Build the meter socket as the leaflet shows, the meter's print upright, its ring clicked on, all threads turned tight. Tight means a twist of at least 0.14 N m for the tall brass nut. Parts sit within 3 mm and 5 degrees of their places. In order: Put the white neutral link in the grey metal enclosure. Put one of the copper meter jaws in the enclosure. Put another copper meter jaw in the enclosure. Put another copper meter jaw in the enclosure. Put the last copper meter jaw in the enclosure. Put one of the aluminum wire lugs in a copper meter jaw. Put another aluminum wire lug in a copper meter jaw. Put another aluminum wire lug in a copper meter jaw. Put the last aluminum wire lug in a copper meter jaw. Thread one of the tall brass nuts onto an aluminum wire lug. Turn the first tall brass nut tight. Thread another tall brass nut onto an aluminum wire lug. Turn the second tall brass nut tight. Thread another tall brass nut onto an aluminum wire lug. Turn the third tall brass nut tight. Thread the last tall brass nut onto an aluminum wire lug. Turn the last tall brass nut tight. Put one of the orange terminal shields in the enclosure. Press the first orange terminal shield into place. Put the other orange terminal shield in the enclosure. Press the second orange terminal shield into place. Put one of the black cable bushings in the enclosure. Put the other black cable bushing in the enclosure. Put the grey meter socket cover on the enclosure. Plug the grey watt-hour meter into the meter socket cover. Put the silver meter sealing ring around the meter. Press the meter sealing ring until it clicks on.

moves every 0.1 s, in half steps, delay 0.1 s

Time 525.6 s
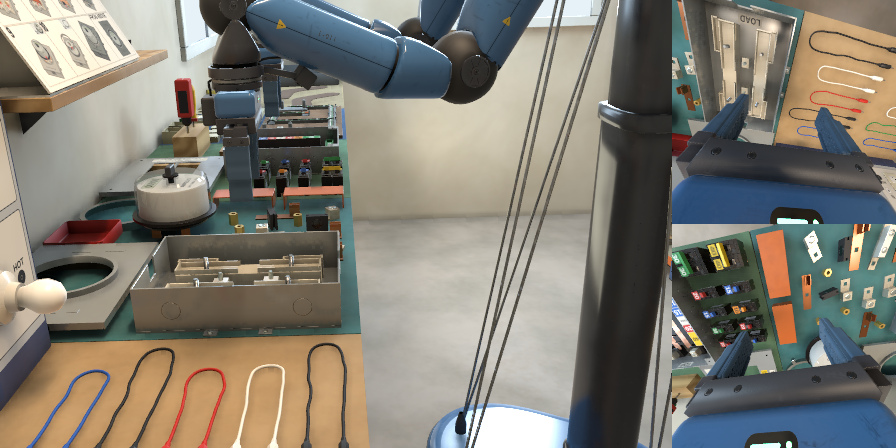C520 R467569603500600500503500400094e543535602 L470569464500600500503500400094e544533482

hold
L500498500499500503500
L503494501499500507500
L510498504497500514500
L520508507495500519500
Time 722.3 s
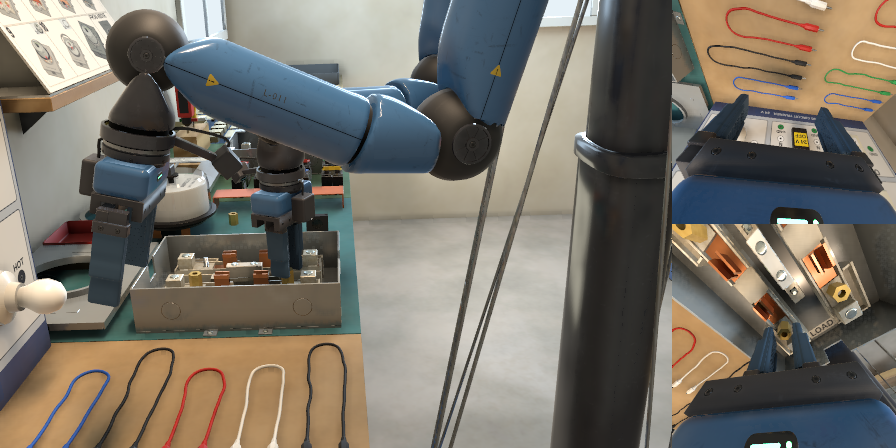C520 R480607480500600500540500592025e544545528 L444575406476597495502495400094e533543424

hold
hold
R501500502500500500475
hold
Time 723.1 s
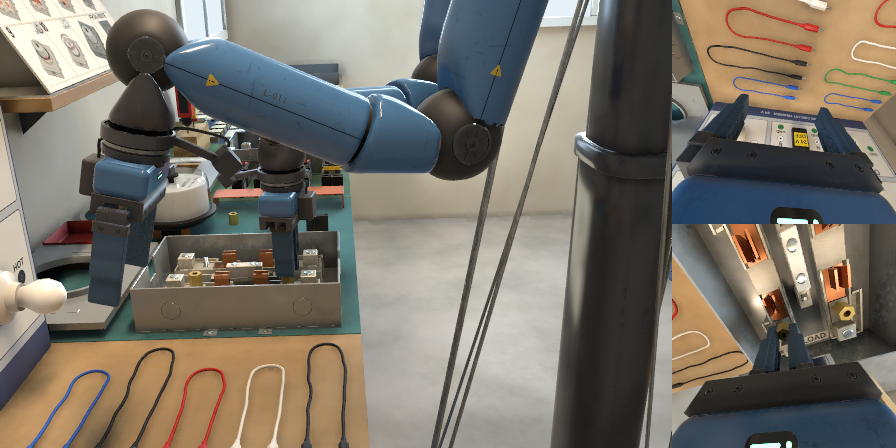C520 R481607480500600500518500598016e544545529 L444575406476597495502495400094e533543424

R500498500500508500500
R500498500500538500500
R500498500500572500500
R500498500500592500500
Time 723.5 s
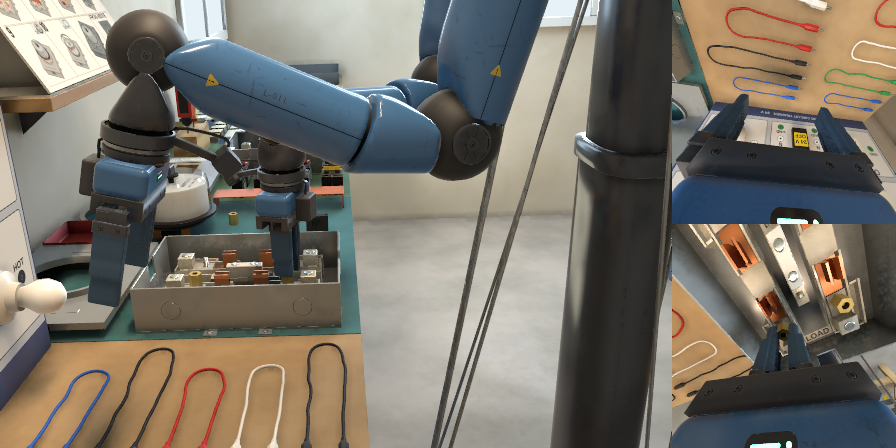C520 R481607480500600500537500593016e544545529 L444575406476597495502495400094e533543424

R500498500500602500500
R500498500500608500500
R500498500500608500500
R500498500498608501500
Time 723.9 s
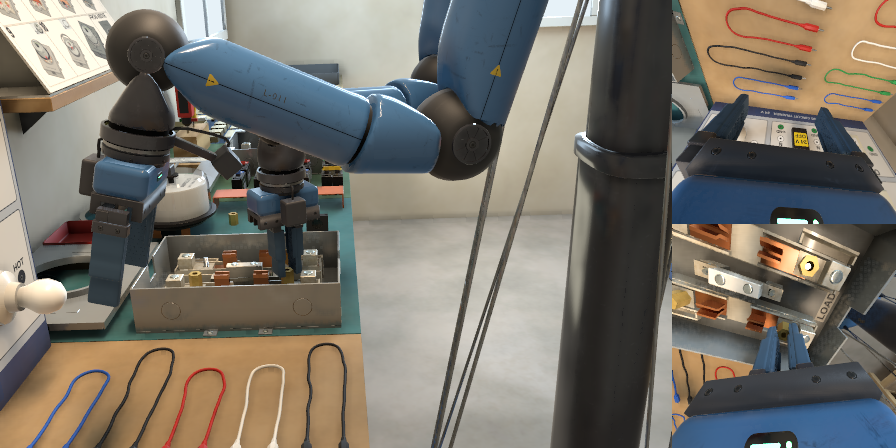C520 R480607480500600500592500539016e544545528 L444575406476597495502495400094e533543424

R500498500498608501500
R500498500500608500500
R500498500500608500500
R500498500500608500500
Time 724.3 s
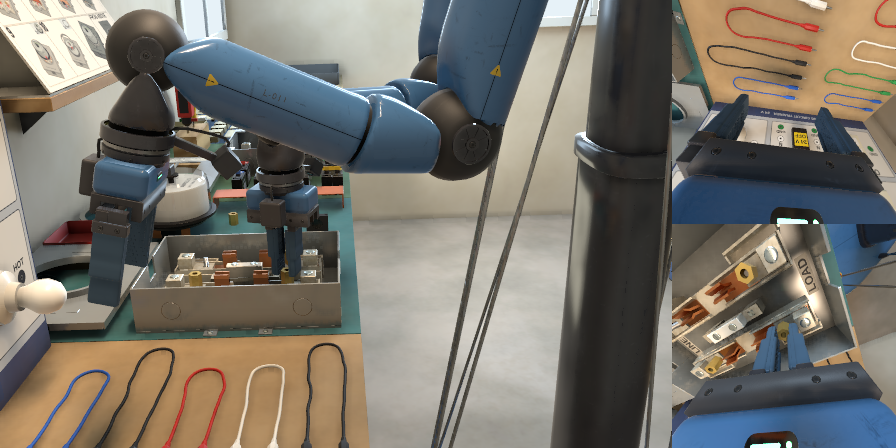C520 R480607480500600500591500458016e544545528 L444575406476597495502495400094e532543424

R502498499500608500500
R502498499500608500500
R502498499500608500500
R502498499500608500500
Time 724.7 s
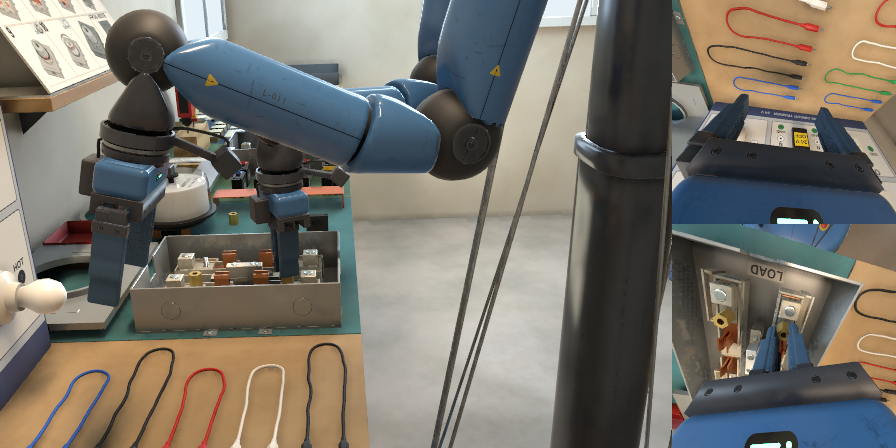C520 R480607480500600500531500405016e544545528 L444575406476597495502495400094e532543424

R502498499500608500500
R502498499500608500500
R502498499500608500500
R502498499500608500500
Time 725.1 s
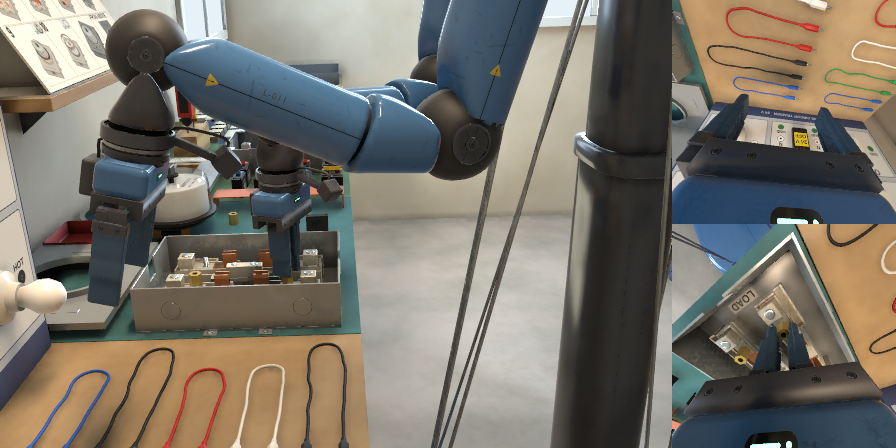C520 R480607480500600500450500413016e544545528 L444575406476597495502495400094e532543424

R502498499500608500500
R501498497501608502500
R501498497501608502500
R501498497500608500500
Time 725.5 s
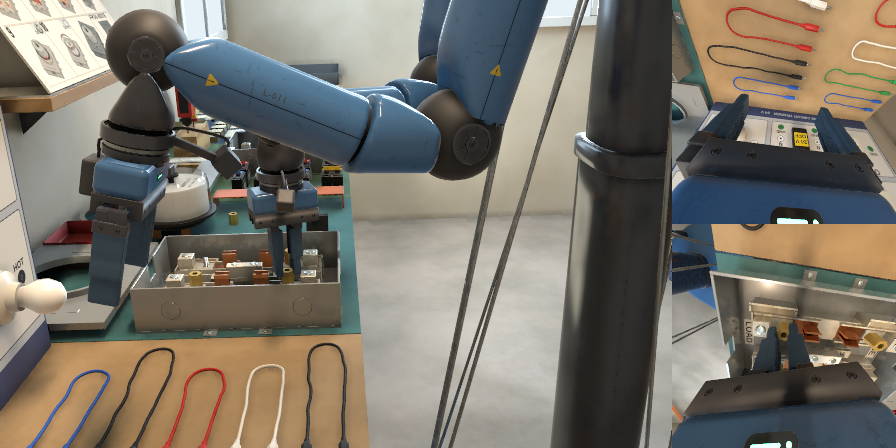C520 R480607480500600500402500478016e544545528 L444575406476597495502495400094e533543424

R501498497498608501500
R501496497498600501500
R501496497500584500500
R499496498500550500500
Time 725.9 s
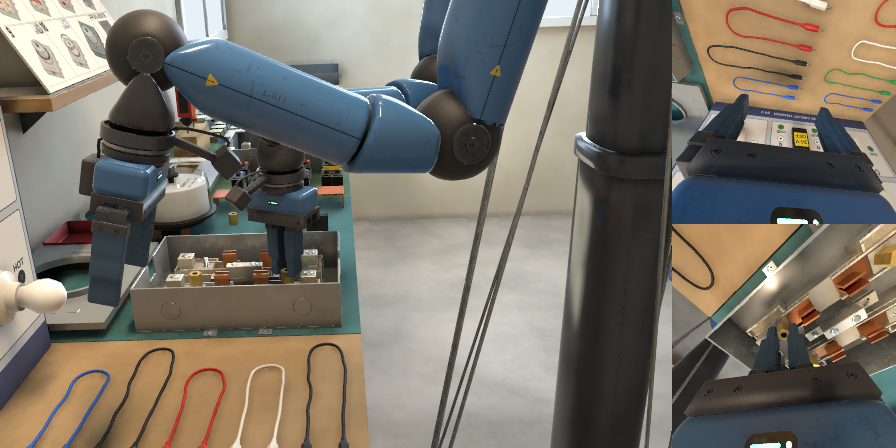C520 R480607480500600500415500553016e544545529 L444575406476597495502495400094e533543424

hold
hold
hold
R499496498498500501510
R499496498498500501509
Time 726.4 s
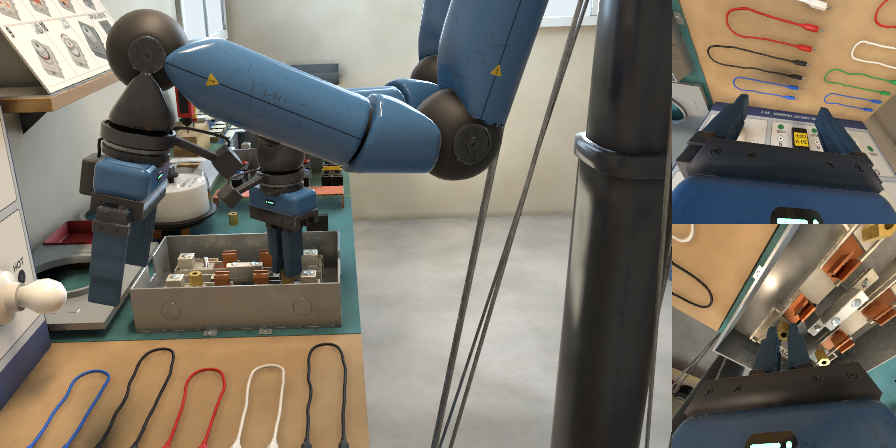C520 R480607480500600500424500565016e544545528 L444575406476597495502495400094e533543424

R499496498500500500500
hold
hold
hold
hold
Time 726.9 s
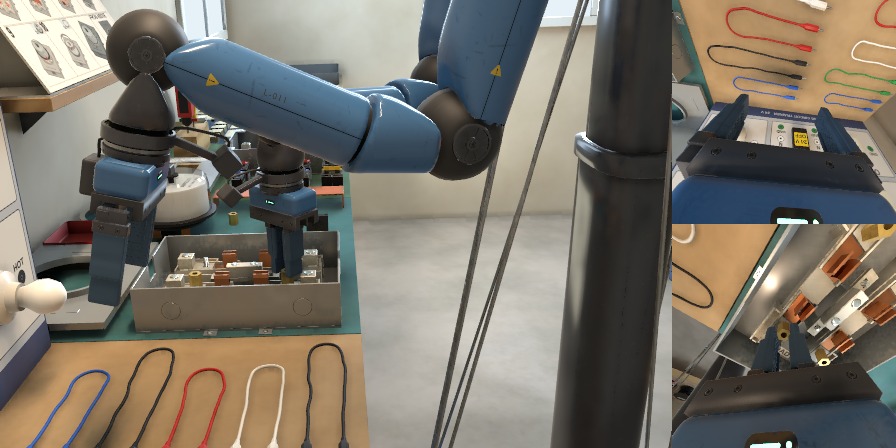C520 R480607480500600500424500565024e544545528 L444575406476597495502495400094e533543424

hold
R503502501500494500500
R503502501500462500500
R501500502500428500500
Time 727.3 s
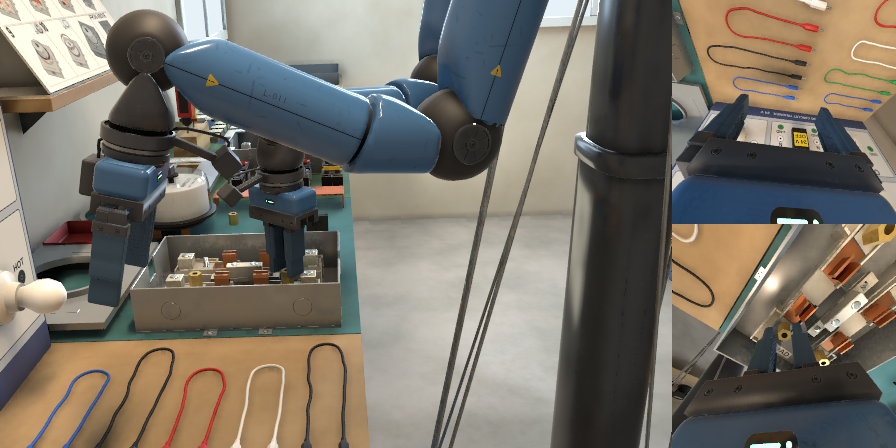C520 R480607480500600500423500563025e544545528 L444575406476597495502495400094e533543424

R500498500500408500500
R500500500500398500500
R500500500500392500500
R500500500500392500500
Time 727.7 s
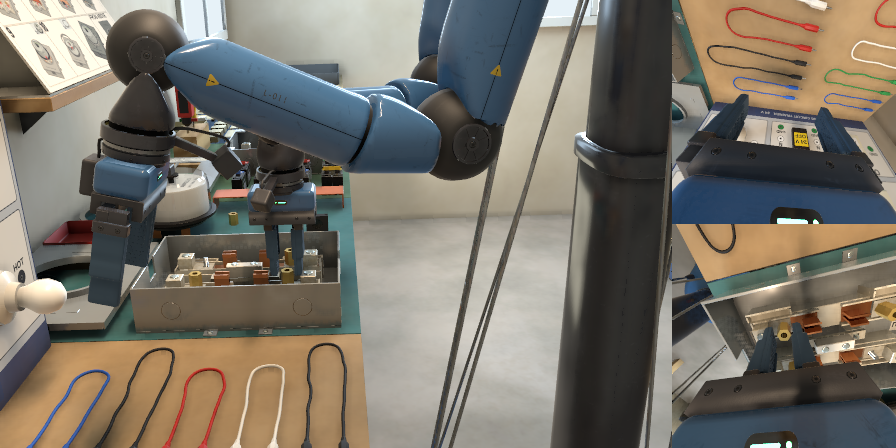C520 R480607480500600500400500503025e544545528 L444575406476597495502495400094e533543424

R500498500500392500500
R500498500500392500500
R500500500500392500500
R500500500500392500500
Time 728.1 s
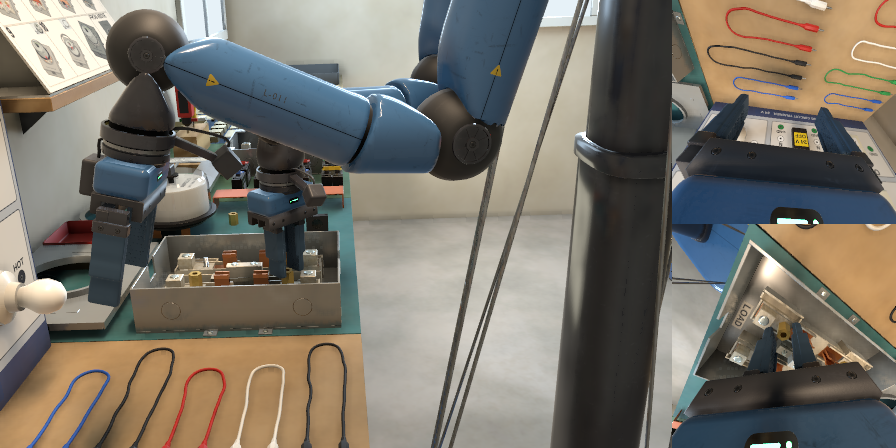C520 R480607480500600500438500421025e544545528 L444575406476597495502495400094e533543424

R502500499500392500500
R502500499500392500500
R501500502500392500500
R501498502500392500500
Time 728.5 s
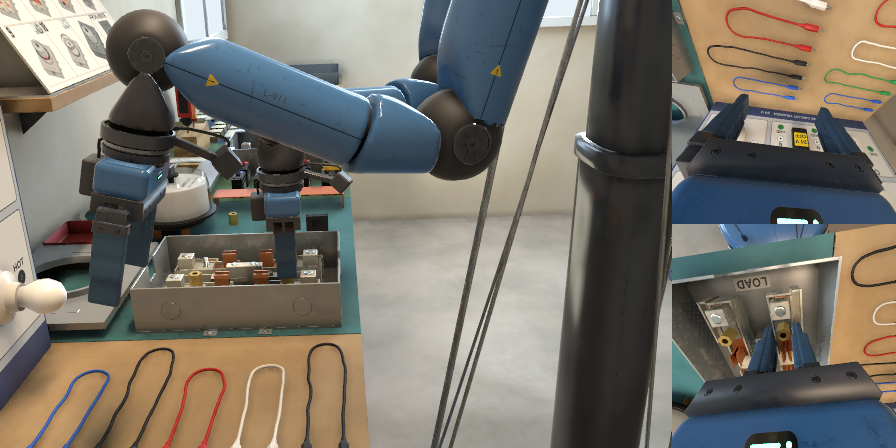C520 R480607480500600500517500401025e544545529 L444575406476597495502495400094e533543424

R500498500500392500500
R500500500500392500500
R500500500501392502500
R500500500501392502500
